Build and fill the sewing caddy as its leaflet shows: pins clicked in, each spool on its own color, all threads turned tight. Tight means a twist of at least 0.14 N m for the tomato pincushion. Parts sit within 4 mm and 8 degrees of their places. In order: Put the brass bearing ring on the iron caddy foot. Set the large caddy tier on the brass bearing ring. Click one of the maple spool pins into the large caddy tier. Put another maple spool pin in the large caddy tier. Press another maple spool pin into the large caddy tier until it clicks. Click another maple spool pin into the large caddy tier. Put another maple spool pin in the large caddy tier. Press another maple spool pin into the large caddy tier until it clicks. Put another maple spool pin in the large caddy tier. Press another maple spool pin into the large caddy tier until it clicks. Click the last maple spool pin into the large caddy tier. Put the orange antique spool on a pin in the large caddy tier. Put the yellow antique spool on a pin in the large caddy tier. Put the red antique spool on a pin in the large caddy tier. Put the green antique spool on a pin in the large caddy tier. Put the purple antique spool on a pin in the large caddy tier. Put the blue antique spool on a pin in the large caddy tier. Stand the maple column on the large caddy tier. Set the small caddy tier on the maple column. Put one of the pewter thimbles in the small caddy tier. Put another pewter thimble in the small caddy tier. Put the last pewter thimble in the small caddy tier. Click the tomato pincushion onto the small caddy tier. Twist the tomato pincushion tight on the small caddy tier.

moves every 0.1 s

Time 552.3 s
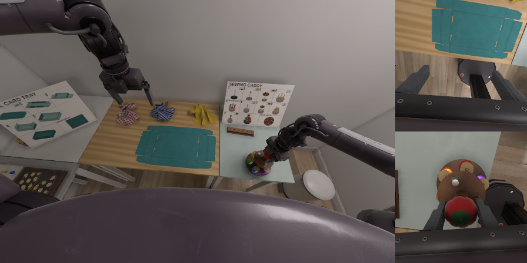C558 R591667312501600501513501401050e625567253 L442592338500600500600500495110e394509282

R499499499500500500490
R499499499500501500490
hold
hold
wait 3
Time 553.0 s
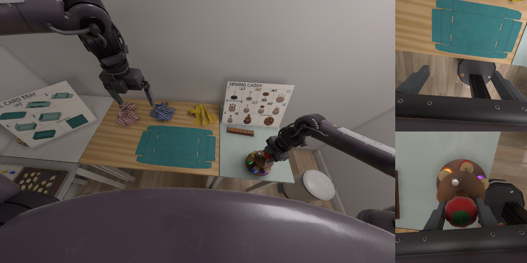C558 R591667312501600501512501401050e624567253 L442592338500600500600500495110e394509282

R499499499501522500500
R499499499501545501500
R499499499501553501500
R499499499501553501500
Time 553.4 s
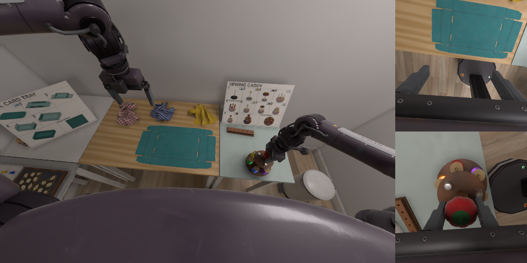C558 R591667312501600501459501409050e624568253 L442592338500600500600500495110e394509282

R499499499501553501500
R499499499501553501500
R499499499501553501500
R499499499501554501500
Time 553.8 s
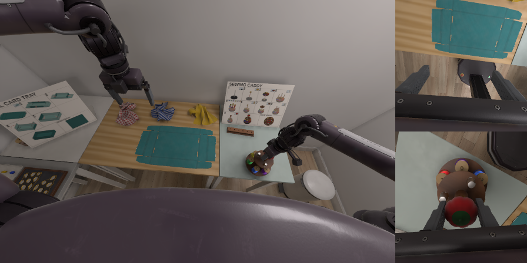C558 R591667312501600501406501467050e624570252 L442592338500600500600500495110e394509282

R499499499501554501500
R499499499501553501500
R499499499501553501500
R499499499501553502500
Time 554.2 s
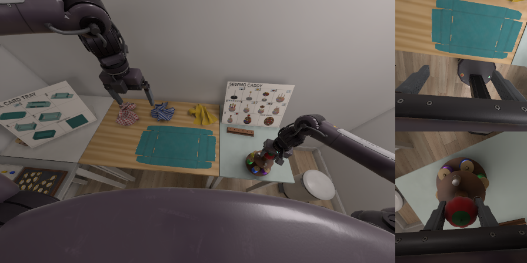C558 R591667312502600501412501547050e624572251 L442592338500600500600500495110e394509282

R499499499502553502500
R499499499502554502500
R499499499502553502500e500500499
R499499500503553501500
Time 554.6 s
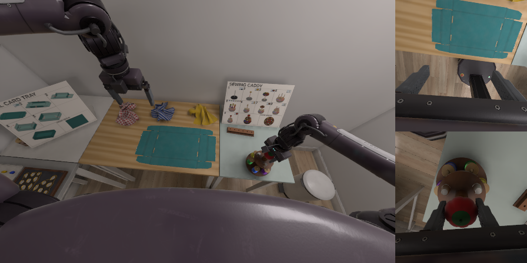C558 R591667312501600499473501596050e623573251 L442593338500600500600500495110e394509282

R499499500503554501500
R499499500503554501500
R499499500503553500500
R499499500503553500500
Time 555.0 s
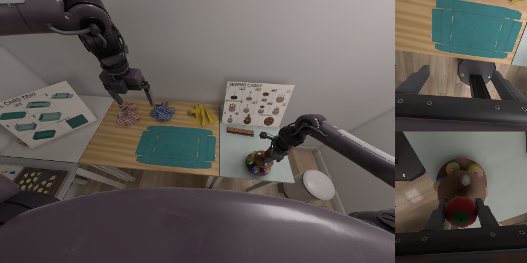C558 R591667312500600499552501585050e623574250 L442593338500600500600500495110e394509282

R500499500503553499500
R500499500502553499500
R500499499502553499500
R500499499501553499500
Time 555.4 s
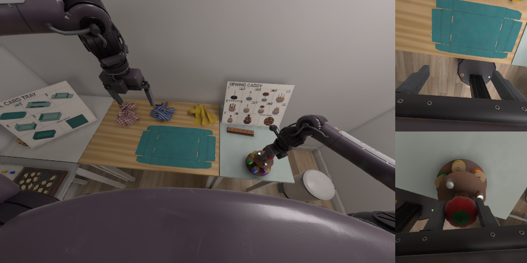C558 R591667312499600501598501520050e623576249 L442593338500600500600500495110e394509282

R500499499501553499500
R500499499500554499500e498504502
R500499499500553500500
R499499499500550500510
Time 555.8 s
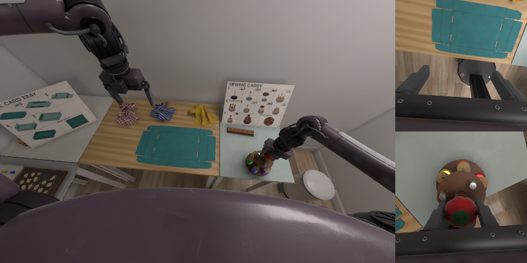C558 R591667312500600502582501443050e623577248 L442593338500600500600500495110e394509282

R499499499500535500508
R499499499500517500500
R499499499500506500500
hold
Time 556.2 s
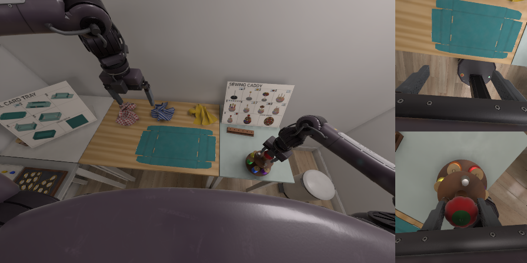C558 R591667312501600501558501419060e622578248 L442593338500600500600500495110e394509282

hold
R500500499500500500500
hold
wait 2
R499499498500478500500
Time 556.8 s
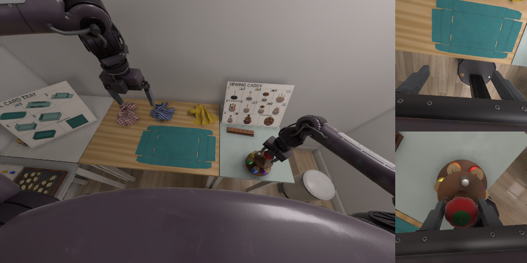C558 R591667312501600501558501418058e622578248 L442593338500600500600500495110e394509282

R499499498500455499500
R500498499500447499500
R500499500500447499500
R499499499500447499500
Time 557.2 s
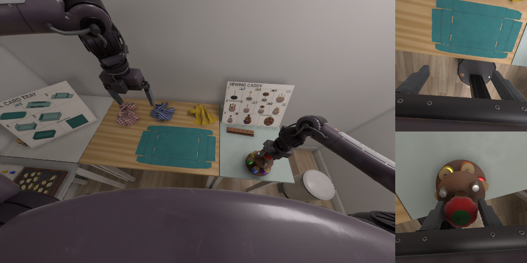C558 R591667312501600502598500479058e623576248 L442593338500600500600500495110e394509282

R499499499499447499500
R500499499499447499500
R500500499500447499500
R499499499500447499500
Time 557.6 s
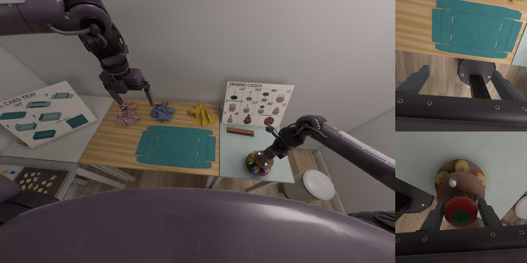C558 R591667312501600501588499548058e623575249 L442593338500600500600500495110e394509282

R499499499500447499500
R500499499500447499500
R500499498500447499500
R499499499500446499500e501495505
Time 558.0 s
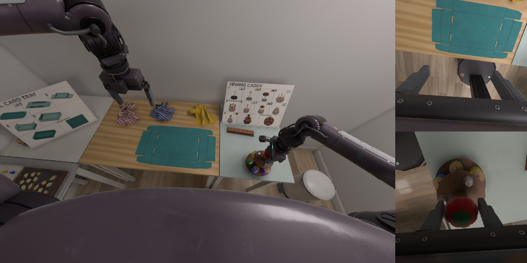C558 R591667312501600502515498599058e623573250 L442593338500600500600500495110e394509282

R499499499499447499500
R500499499499447499500
R500499499500447499500
R500499499500447499500
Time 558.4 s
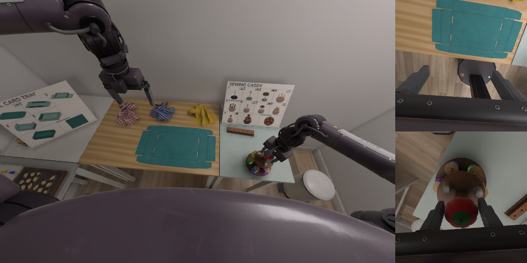C558 R591667312501600501438500578058e624571251 L442592338500600500600500495110e394509282

R499499499500447499500
R499500499500447500500
R500499499500447500500
R500499499500447499500
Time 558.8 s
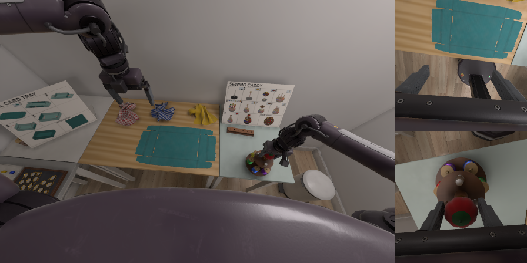C558 R591667312500600502400500508058e624570251 L442592338500600500600500495110e394509282

R499499499500447499500
R499499499499447499500
R499499499499447499500
R499499499500447499500
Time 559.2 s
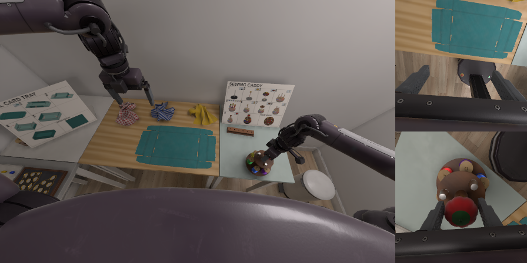C558 R591667312501600501419501441058e624569252 L442592338500600500600500495110e394509282

R500500499500447499500
R500499499500447499500
R499499499500450500460
R499499499500466500460
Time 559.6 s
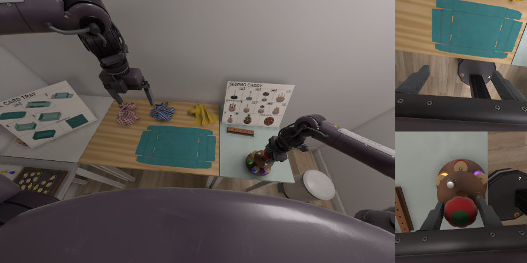C558 R591667312500600501495501400058e625568252 L442592338500600500600500495110e394509282

R500499499500483499460
R500499499500493500460
R500499499500498500490
R500499499500500500490
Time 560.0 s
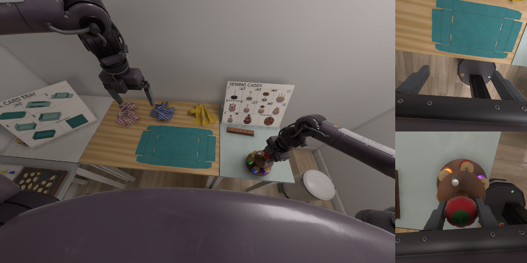C558 R591667312501600502512501401050e625568252 L442592338500600500600500495110e394509282

R500499499500501500490
hold
hold
hold
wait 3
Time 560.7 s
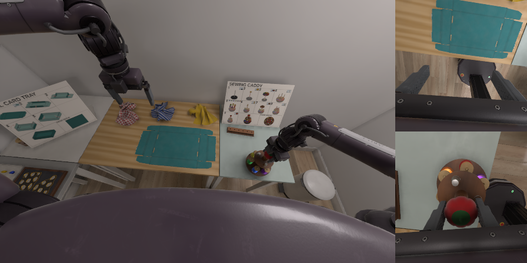C558 R591667312500600502511501401050e625568252 L442592338500600500600500495110e394509282

R500500499500523500500e499499504
R500500499500545500500
R500500499500552501500
R500500499501553501500
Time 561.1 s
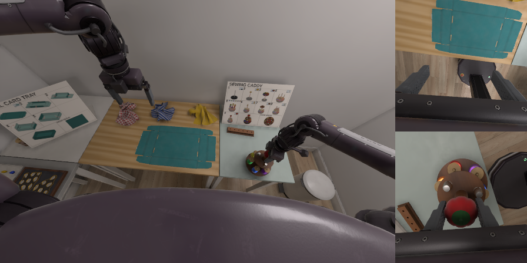C558 R591667312501600501458501409050e625568253 L442592338500600500600500495110e394509282

R499500499501553501500
R499500499501553501500
R499500499501553501500
R499500499501553501500
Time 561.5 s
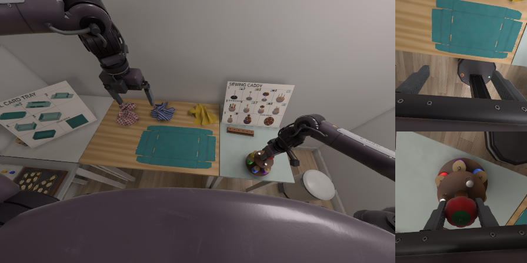C558 R591667312501600501403501478050e624570252 L442592338500600500600500495110e394509282

R499500499501554501500
R499500499501554501500
R499500499501553501500
R499500499502553502500
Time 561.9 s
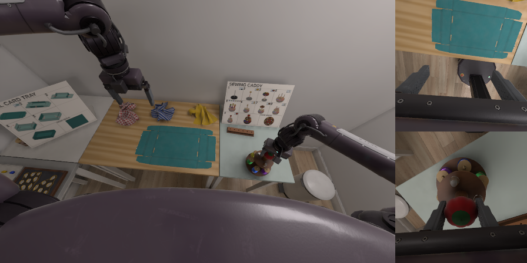C558 R591667312502600500417501556050e624572252 L442592338500600500600500495110e394509282

R499500499502553502500
R499500499502553502500
R498500499502553502500
R499500499503553502500
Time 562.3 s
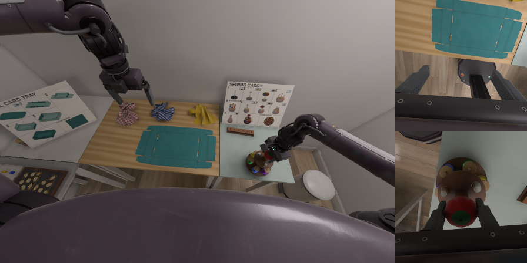C558 R591667312502600499484501599050e623573251 L442592338500600500600500495110e394509282

R499500500503554502500e501499498
R499500500503554501500
R499500500503553500500
R499500500503553500500
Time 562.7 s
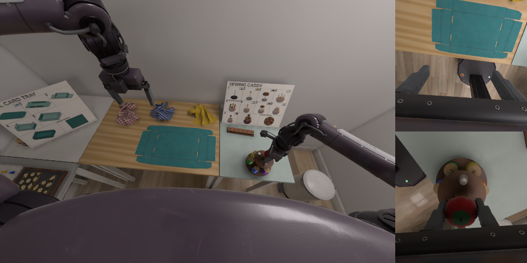C558 R591667312500600499561501579050e623574251 L442592338500600500600500495110e394509282

R499500500503553500500
R499500500503553499500
R500500500502553499500
R500500500502553499500
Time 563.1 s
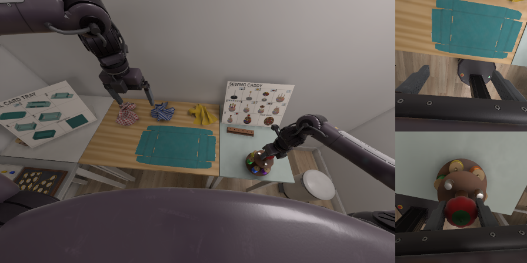C558 R591667312499600500600501509050e623575250 L442592338500600500600500495110e394509282

R500500499501553499500
R500500499501553499500
R500500499501554499500
R500500499500550499510
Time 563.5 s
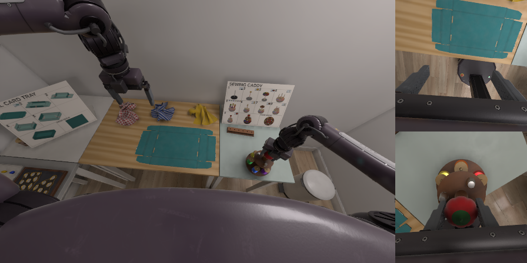C558 R591667312500600501575501434050e622577248 L442592338500600500600500495110e394509282

R500500499500534500508
R500500499500517500500
R499499499500507499500
R499499499
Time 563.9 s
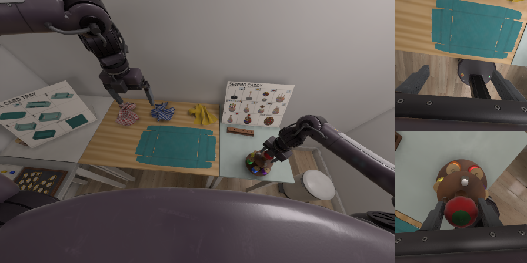C558 R591667312501600501557501418058e622578248 L442592338500600500600500495110e394509282

hold
R500499499
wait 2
R499499499500479500500
R499499499500457500500
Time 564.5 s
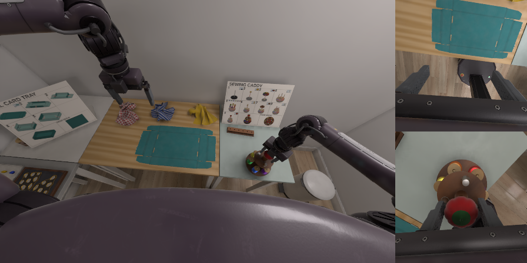C558 R591667312501600501567500426058e622578248 L442592338500600500600500495110e394509282

R500499499500450499500e501495504
R500499499500450499500
R499499499500450499500
R499500499500450499500
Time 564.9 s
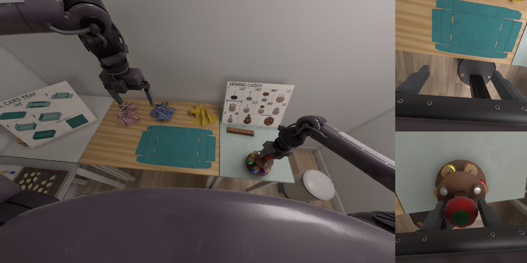C558 R591667312501600502600499493058e623576249 L442592338500600500600500495110e394509282

R499499499500450499500
R500499499499451499500
R500499499499451499500
R499500499500450499500
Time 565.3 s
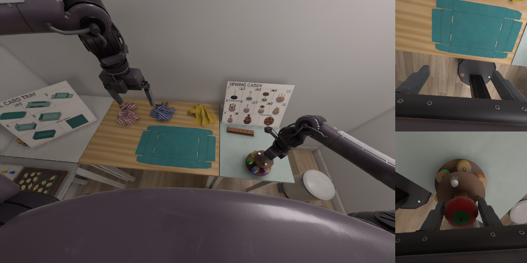C558 R591667312501600501577499564058e623575250 L442592338500600500600500495110e394509282

R500499499500450499500
R500499498500450499500
R499499499500450500500
R499499499500450499500
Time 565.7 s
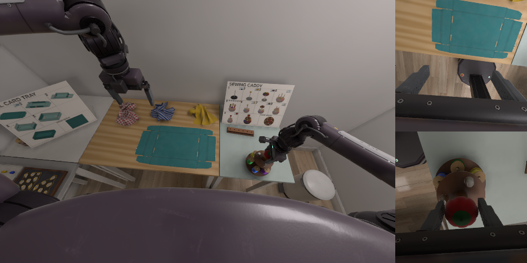C558 R591667312500600501511499599058e624573250 L442592338500600500600500495110e394509282

R499499499500450499500
R499499499499450499500
R500499499500450499500e500496505
R499500499500450499500
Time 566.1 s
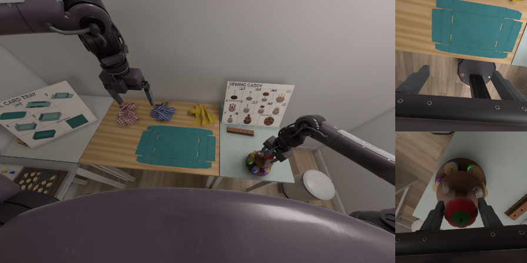C558 R591667312501600501439499579058e624572251 L442592338500600500600500495110e394509282

R500499499500450499500
R500499499500450499500
R500499499500450499500
R499499499499451499500
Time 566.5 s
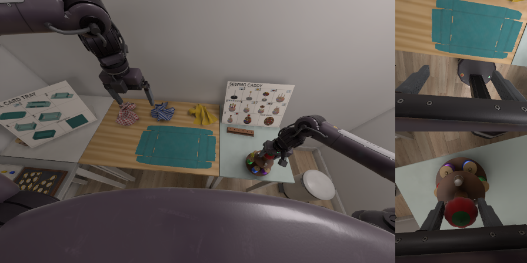C558 R591667312501600502401501514058e624570251 L442592338500600500600500495110e394509282

R499499499499451499500
R500499499500453500460
R500499499500467500460
R499499499500484500460
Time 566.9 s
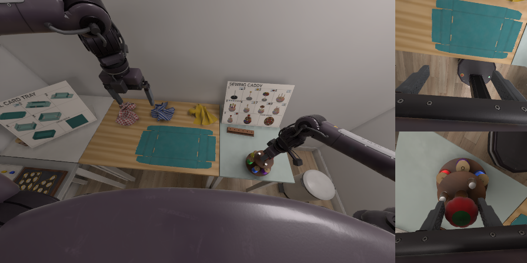C558 R591667312501600501413501451058e624569252 L442592338500600500600500495110e394509282

R499500499500494500500
hold
R500499499500500500490
R500499499500500500490
R500499499500500500490
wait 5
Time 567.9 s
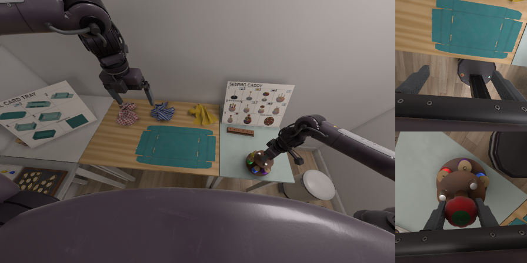C558 R591667312500600501416501446051e624569252 L442592338500600500600500495110e394509282

R499500499500522500500
R499500499500543500500
R499500499500550501500
R499500499501551501500
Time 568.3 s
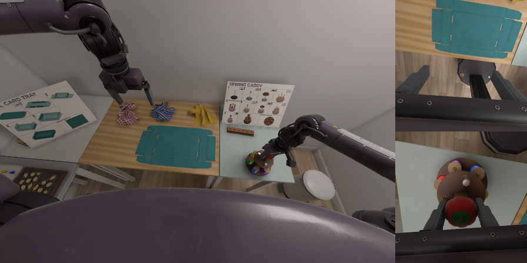C558 R591667312501600501400501495051e624571252 L442592338500600500600500495110e394509282

R499500499501551501500
R499500499501550501500e499501502
R499500499501551502500
R499500499501551502500
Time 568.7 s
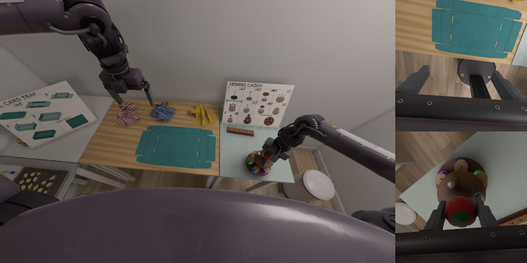C558 R591667312502600500426501567051e624572252 L442592338500600500600500495110e394509282

R499500499502551502500
R499500499502551502500
R499500499503551502500
R499500500503551501500
